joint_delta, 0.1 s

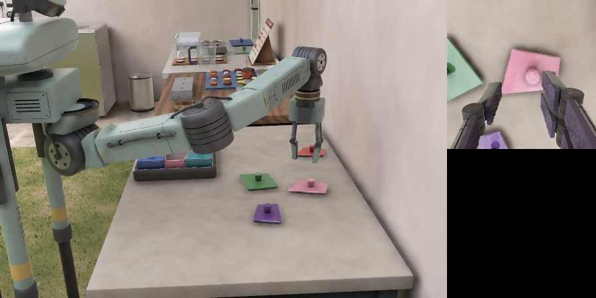R joints 27 103 -80 77 -79 102 -20, 792 128 922, -1 0 -100, 95 -30 -1, 44. Torso joints 581. Base. Camera 625 -1129 1409, -4 94 -35, 100 3 -4

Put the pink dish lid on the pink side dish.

R505484484494480481489500 B500500500
